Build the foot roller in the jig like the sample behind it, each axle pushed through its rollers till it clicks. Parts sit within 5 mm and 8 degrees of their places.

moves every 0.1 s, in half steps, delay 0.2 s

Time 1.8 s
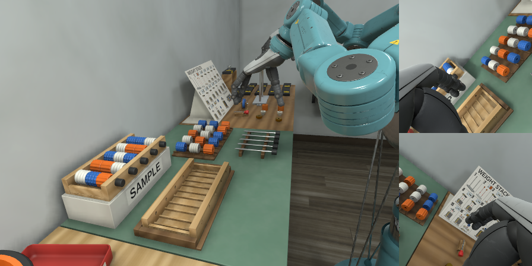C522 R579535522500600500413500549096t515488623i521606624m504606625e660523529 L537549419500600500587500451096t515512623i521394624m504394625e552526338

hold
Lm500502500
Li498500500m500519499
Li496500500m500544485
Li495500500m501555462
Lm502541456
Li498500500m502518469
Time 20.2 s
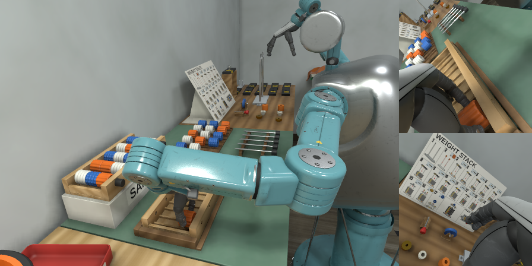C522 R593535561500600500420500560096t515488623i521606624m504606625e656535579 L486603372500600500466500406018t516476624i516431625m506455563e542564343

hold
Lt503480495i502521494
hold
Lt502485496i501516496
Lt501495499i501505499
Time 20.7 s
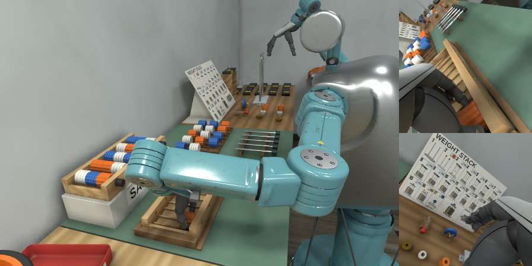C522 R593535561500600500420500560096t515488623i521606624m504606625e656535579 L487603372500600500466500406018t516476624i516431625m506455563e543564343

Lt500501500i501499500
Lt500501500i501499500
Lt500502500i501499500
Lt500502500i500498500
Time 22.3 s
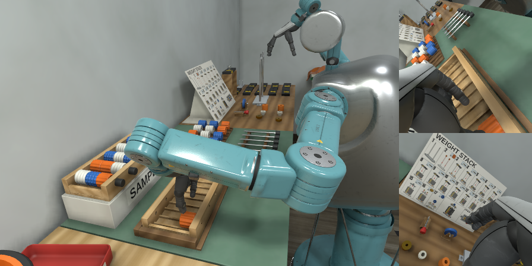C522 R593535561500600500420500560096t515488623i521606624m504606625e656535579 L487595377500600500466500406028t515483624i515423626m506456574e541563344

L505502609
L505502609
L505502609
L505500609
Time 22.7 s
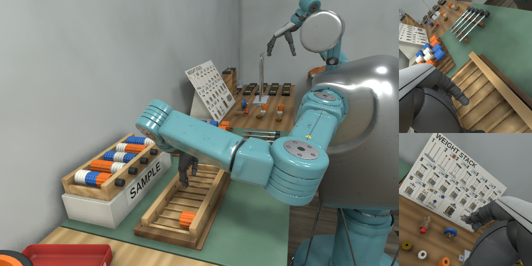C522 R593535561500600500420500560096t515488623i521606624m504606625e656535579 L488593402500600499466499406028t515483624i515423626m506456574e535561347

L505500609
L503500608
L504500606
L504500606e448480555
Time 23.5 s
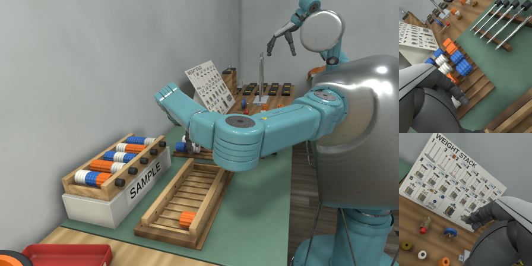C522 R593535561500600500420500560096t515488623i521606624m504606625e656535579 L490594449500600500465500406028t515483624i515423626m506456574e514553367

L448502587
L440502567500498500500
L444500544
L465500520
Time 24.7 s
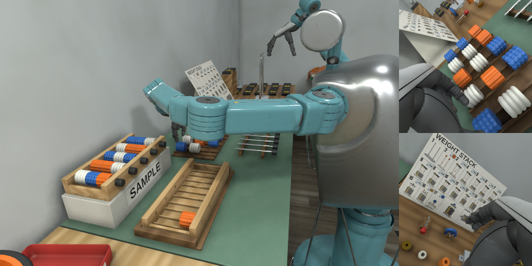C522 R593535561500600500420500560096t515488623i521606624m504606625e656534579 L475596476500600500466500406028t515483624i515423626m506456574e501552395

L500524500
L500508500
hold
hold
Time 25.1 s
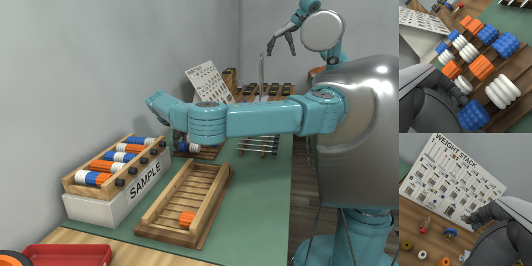C522 R593535561500600500420500560096t515488623i521606624m504606625e656535579 L476604476499600500466499406028t515483624i515423626m506456574e501554394

Lt499496501i500506500
hold
Lt500496500i500506500
Lt500495500i500501500
Lt500495500
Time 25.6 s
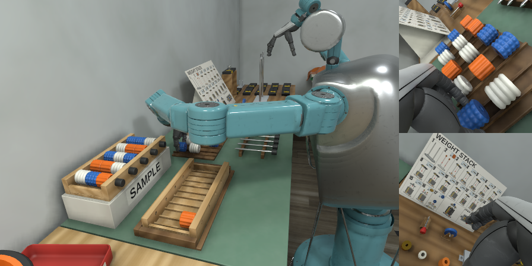C522 R593535561500600500420500560096t515488623i521606624m504606625e656534579 L476604476499600500466500406024t515480625i515427626m506456574e501554394

Lt500495500
Lt500499500i500503500
Lt500493498i501511498m500500499
Lt501485496i502519496m500500497
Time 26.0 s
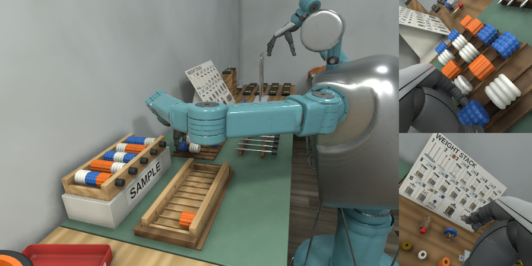C522 R593535561500600500420500560096t515488623i521606624m504606625e656534579 L476604476499600500466500406019t515476625i515427626m506456574e501554394

Lt502479494i503523493
L500486500t502480494m500500497
L500460500t502479494i503523493m500500497
L514444493i503522494m500500497
L539442478m500500497
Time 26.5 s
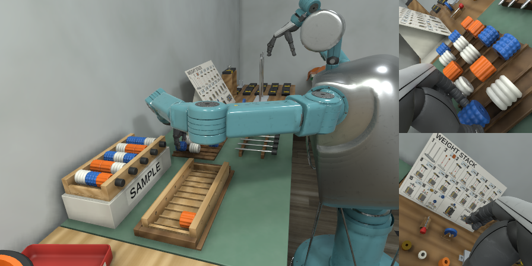C522 R593535561500600500420500560096t515488623i521606624m504606625e656535579 L476603476499600500466500406017t515475624i515430625m506456571e501553394

L559456455
L564480434m500500497
L547496414
L516500401m500500497
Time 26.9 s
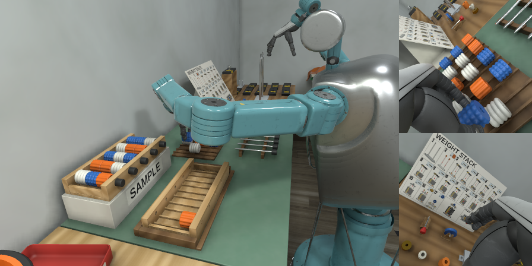C522 R593535561500600500420500560096t515488623i521606624m504606625e656534579 L485591469498600500466499406017t515475624i515430625m507456567e504550386

L496500394
L487502392500502497500
L484500392m500499498
L482500391
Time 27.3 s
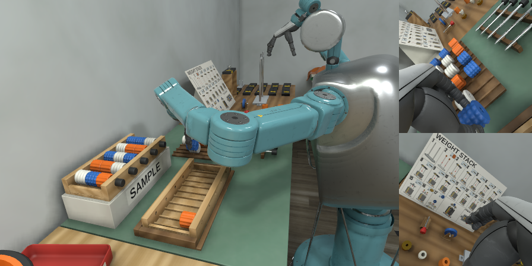C522 R593535561500600500420500560096t515488623i521606624m504606625e656535579 L488591448498600500466500406017t515475624i515430625m507456564e513553368

L484500392
L484502392
L484500392
L484500392e535514472
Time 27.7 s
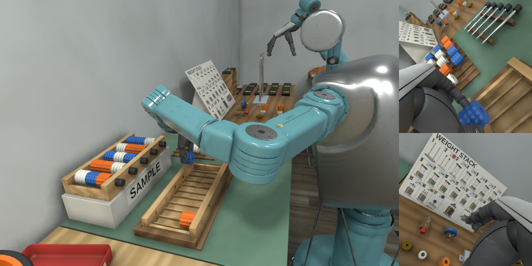C522 R593535561500600500420500560096t515488623i521606624m504606625e656535579 L484591424499600501466500406017t515475624i515430625m507455562e523557357

Re493502502 L484500395e528518479
L484500395
L484498392
L484500392
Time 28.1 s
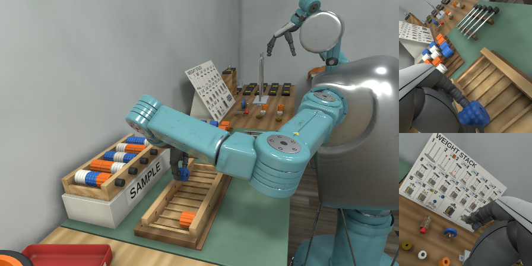C522 R593535561500600500420500560096t515488623i521606624m504606625e656535579 L481591401499600501466501406017t515475624i515430625m507455562e530560350

L485504406
L488510427
L492510454
L496506481
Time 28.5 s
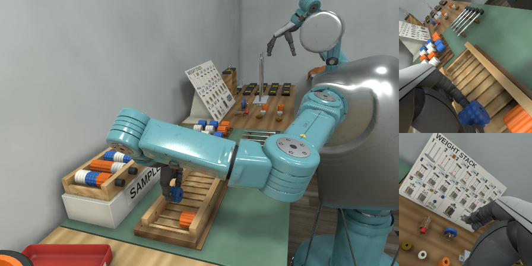C522 R593535561500600500420500560096t515488623i521606624m504606625e656535579 L478592379500600501466501406017t515475624i515430625m507455562e533560348

hold
hold
L500514500
L501528498
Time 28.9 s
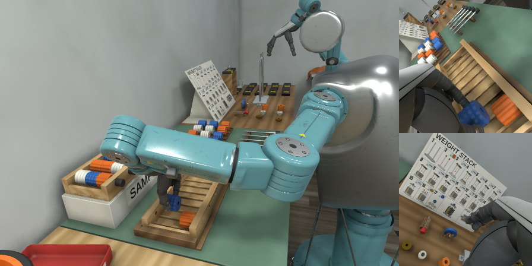C522 R593535561500600500420500560096t515488623i521606624m504606625e656535579 L478593375500600500466500406017t515475624i515430625m507455562e533560348

L501536498
L500540500
L502532501
L503522500
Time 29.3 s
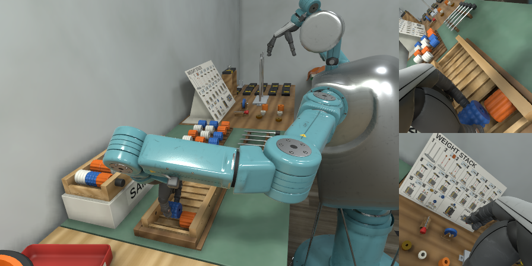C522 R593535561500600500420500560096t515488623i521606624m504606625e656535579 L478598375500600500466500406017t515475624i515430625m507455562e534560348

L505512497
L507508498e508510494
L504504498
hold
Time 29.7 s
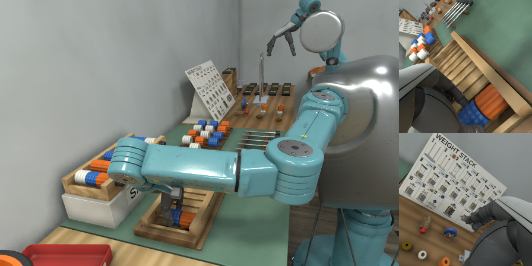C522 R593535561500600500420500560096t515488623i521606624m504606625e656535579 L479603374500600500466500406017t515475624i515430625m507455562e535561347

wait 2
Lt501489498i502511498
Lt500501500i500501500
Li500499500
Lt500502500i500499500
Lt500502500i500499500
Lt500503500i500498500
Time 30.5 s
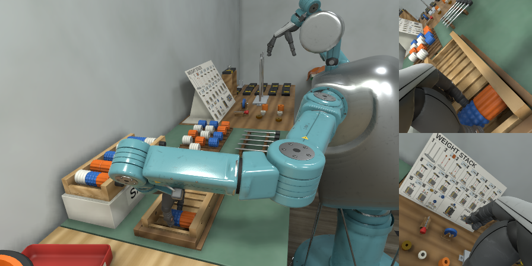C522 R593535561500600500420500560096t515488623i521606624m504606625e656535579 L479604374500600500466500406020t515476625i514427626m507455562e536562347

Lt500506500i500494500m500501504
Lt501507500i501495500m500501506
Lt501507500i501498500m500500507
Lt501508500m500500506
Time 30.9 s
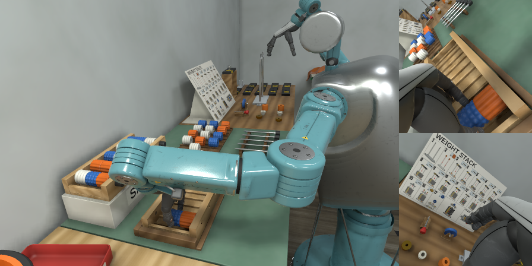C522 R593535561500600500420500560096t515488623i521606624m504606625e656535579 L479604374500600500466500406024t515478624i514423626m507456564e536562347

Lt500507500m500500506
Lt500507500
L500488500
L500466500t500501500
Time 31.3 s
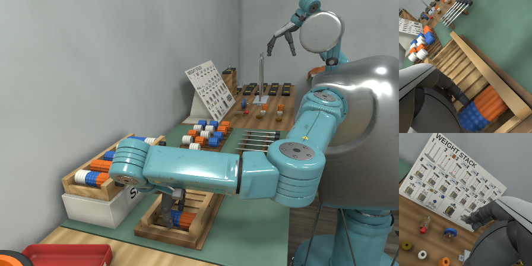C522 R593535561500600500420500560096t515488623i521606624m504606625e656535579 L479604374500600500466500406030t515485624i515422626m507456573e536562347

L503452521t500498500
L506456558t500497500
L509472589t500497500
L511488604
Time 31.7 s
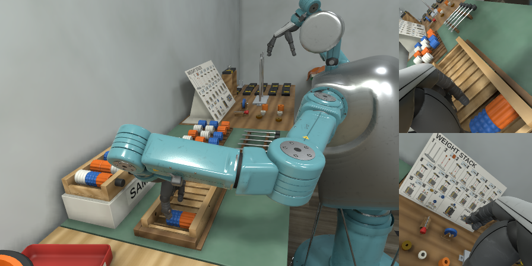C522 R593535561500600500420500560096t515488623i521606624m504606625e656535579 L479596378499600500466500406032t515486624i515422626m507456574e535561347

L512498610
L511500611
L512500613
L512502613
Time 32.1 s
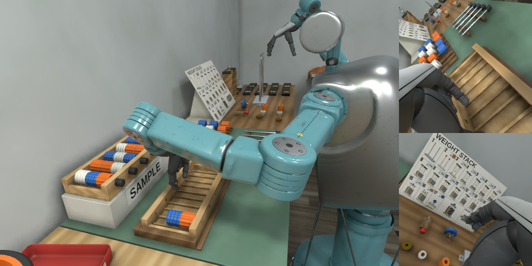C522 R593535561500600500420500560096t515488623i521606624m504606625e656535579 L481594400499600499466499406030t515484624i515422626m507456574e532560349

L511502614
L511500614
L512500613e453482544
L512500613e452474551
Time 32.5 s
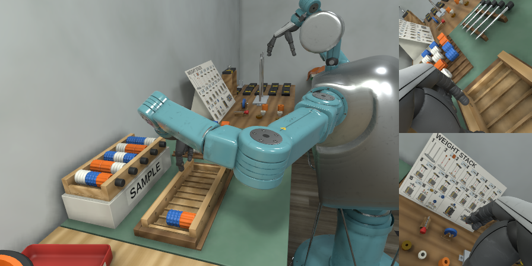C522 R593535561500600500420500560096t515488623i521606624m504606625e656535579 L484594424500600499466499406030t515484624i515422626m507456574e525558355

L511500611
L511502611
L510502608
L510498600
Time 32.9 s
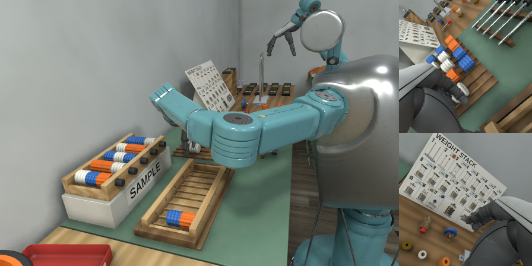C522 R593535561500600500420500560096t515488623i521606624m504606625e656535579 L486594449500600499466499406029t515484624i515422626m507456574e514553366

L510500582500500500500
L506500558
L503500534
hold
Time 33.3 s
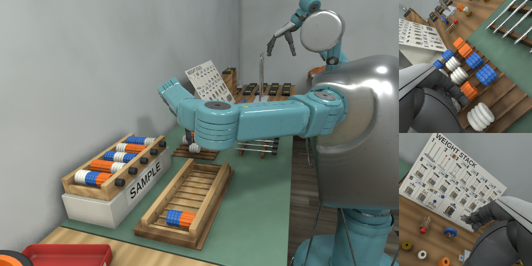C522 R593535561500600500420500560096t515488623i521606624m504606625e656535579 L489594469500600499466499406029t515484624i515422626m507456574e506551381

hold
hold
hold
L500522500
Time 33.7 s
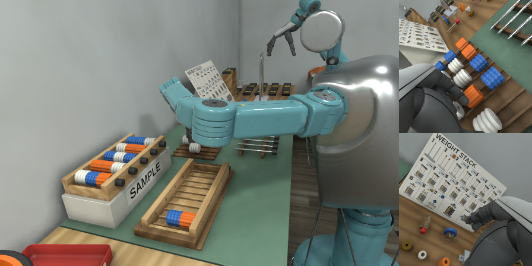C522 R593535561500600500420500560096t515488623i521606624m504606625e656535579 L489594471500600499466499406029t515484624i515422626m507456574e504550385

L500542500
L500546500501498498500e501510496
L501540498
L501524498502500501500
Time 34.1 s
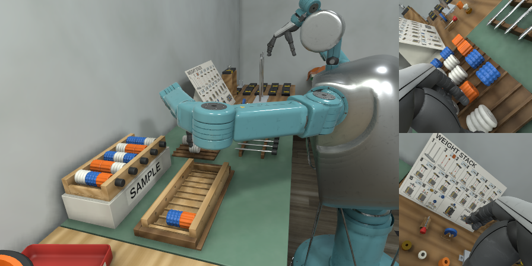C522 R593535561500600500420500560096t515488623i521606624m504606625e656535579 L489600471500600499466499406029t515484624i515422626m507456574e504552384

hold
hold
hold
hold
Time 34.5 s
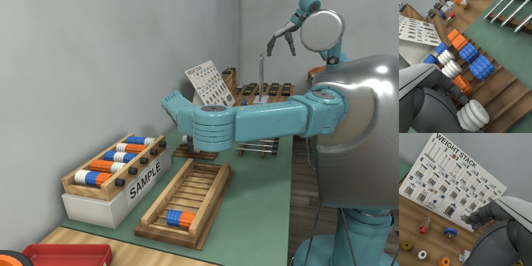C522 R593535561500600500420500560096t515488623i521606624m504606625e656535579 L489604471500600500466500406029t515484624i515422626m507456574e505553384

Lt500498500i500504499
Lt500496500i500506499
Lt500496500i500506500
Lt500496500i500504500
Lt500496500i500499500
hold
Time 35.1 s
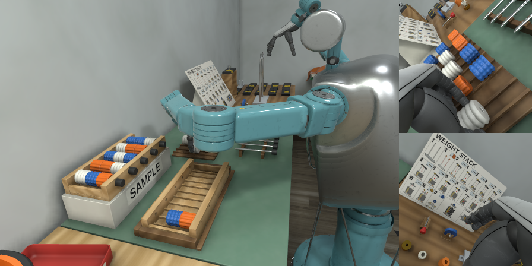C522 R593535561500600500420500560096t515488623i521606624m504606625e656535579 L489604471500600500466500406025t515482624i515427625m507456574e505553384

Lt500496500
Lt500496500
hold
Li501503500
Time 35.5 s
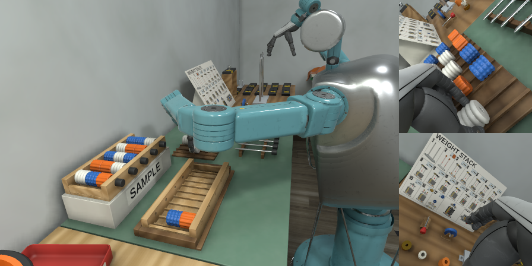C522 R593535561500600500420500560096t515488623i521606624m504606625e656535579 L489604471500600500466500406020t516476624i515426625m507456574e505553384

Lt500490498i501511498m500500498
Lt501483495i502518496m500500497
L500496500t501480494i502519495m500500497
L500474500t501480494i502520495m500500497
L498450496m500500497
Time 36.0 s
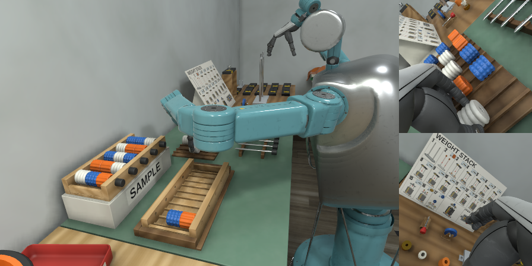C522 R593535561500600500420500560096t515488623i521606624m504606625e656535579 L489604471500600500466500406017t515474624i515429625m507456572e505553384

L495442472m500500497
L488446443500500503500t502481494m500500497
L485468416
L482488401502500504500m500500497
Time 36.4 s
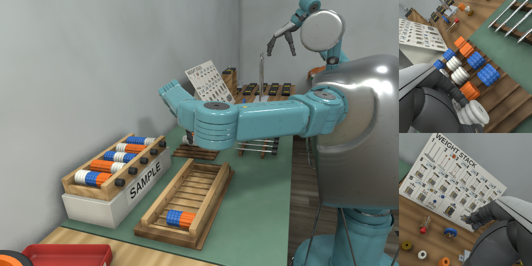C522 R593535561500600500420500560096t515488623i521606624m504606625e656535579 L488595469500600500466500406016t515474624i515429625m507456568e505551382

L479500395502500504500
L479500395502500504500m500500497
L480500394500500503500
L480500394500500503500
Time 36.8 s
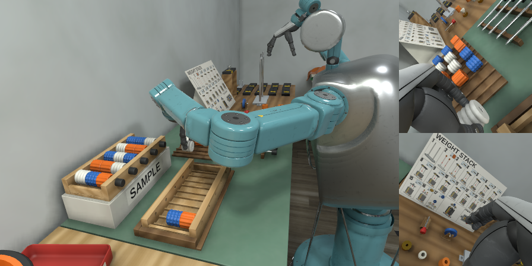C522 R593535561500600500420500560096t515488623i521606624m504606625e656535579 L484591446496600502466501406016t515473624i515429625m507456565e513553368

L479500395500500503500m500499499
L479500395500500506500
L480500397
L481500395499500504500e532514475
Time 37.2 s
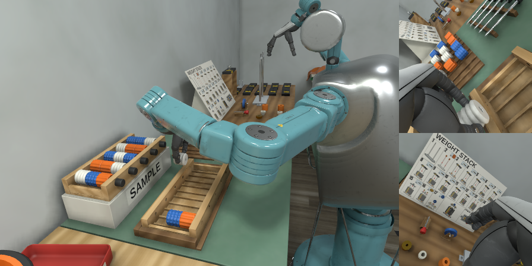C522 R593535561500600500420500560096t515488623i521606624m504606625e656535579 L479591423493600503466501406016t515473624i515429625m507455563e523557357

L479500395500500506500e525516479
Re506496500 L479500395e519510484
L479496395500500503500e513506490
L482498398500500506500
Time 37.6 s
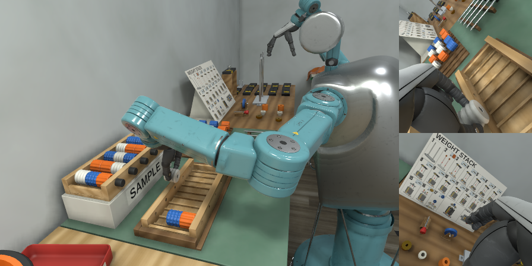C522 R593535561500600500420500560096t515488623i521606624m504606625e656535579 L475591403490599504466500406016t515473624i515429625m507455563e530559351

L483508418
L487510442499500502500
L493506468499500502500
hold
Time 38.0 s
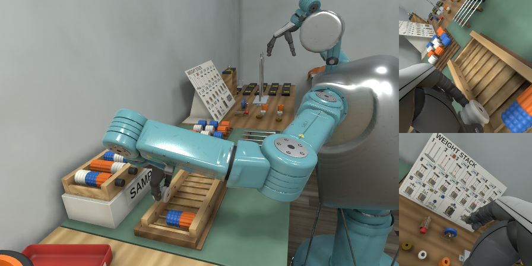C522 R593535561500600500420500560096t515488623i521606624m504606625e656535579 L471592380487599505466501406016t515473624i515429625m507455563e533560349

hold
L499500502
L500502500
L501506496
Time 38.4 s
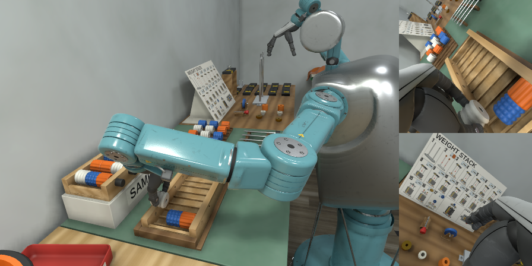C522 R593535561500600500420500560096t515488623i521606624m504606625e656534579 L471592378487599505466500406016t515473624i515429625m507455563e532560349

L501512493
L505514494
L508514496498502499500
L504512498
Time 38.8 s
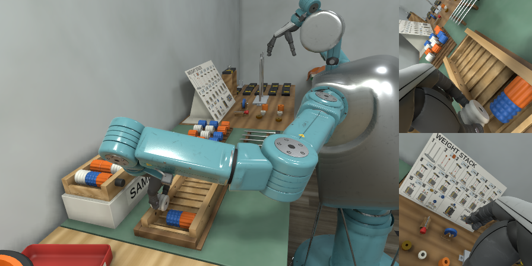C522 R593535561500600500420500560096t515488623i521606624m504606625e656534579 L471594377487599505466500406016t515473624i515429625m507455563e533560349

L500512500498500496500
L496518502496498489500
L493524502494500482500
L493526502493500484500
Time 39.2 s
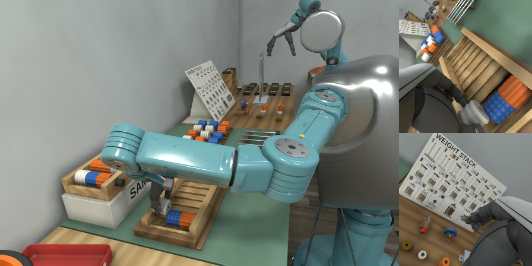C522 R593535561500600500420500560096t515488623i521606624m504606625e656534579 L472596376488599504466500406016t515473624i515429625m507455563e533561348

L496526502496500489500
L497520500
L497516500498500499500
hold
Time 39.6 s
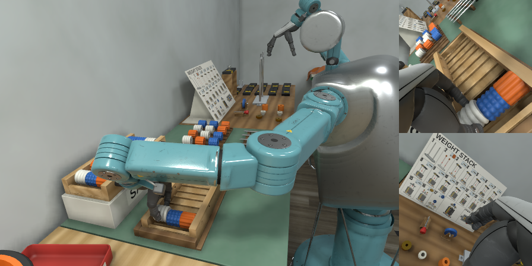C522 R593535561500600500420500560096t515488623i521606624m504606625e656534579 L471602377500600501466500406016t515473624i515429625m507455563e528559352

hold
hold
L500502500t501486496i503515496
Lt500495499i501505499
Lt500501500i500499500
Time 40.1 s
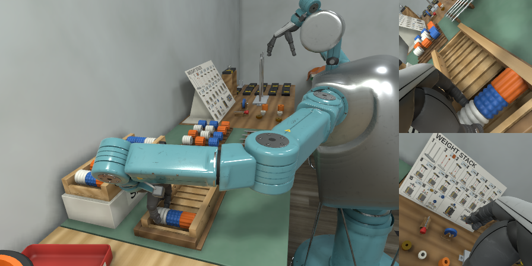C522 R593535561500600500420500560096t515488623i521606624m504606625e656534579 L470604377500600500466500406017t515474624i515429625m507455563e528559352

Lt500501500i499499500
Lt500502500i499499500
Lt500502500i500499500
Lt500507500i500496500m500500502
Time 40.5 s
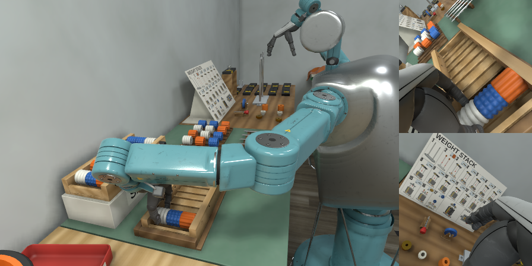C522 R593535561500600500420500560096t515488623i521606624m504606625e656535579 L471604377500600500466500406019t515475624i515426625m507455563e528559352

Li501495500m500501506
Lt500506500i500497500m500502507
Lt500506501i500501500m500501507
L500498500t500507501m500500506
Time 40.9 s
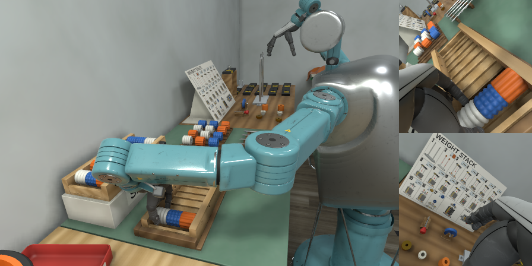C522 R593535561500600500420500560096t515488623i521606624m504606625e656534579 L471604377500600500466500406024t515478624i515422625m507456567e528559352

L500480500t500508501
L502460504
L507452529t500499500
L514458561
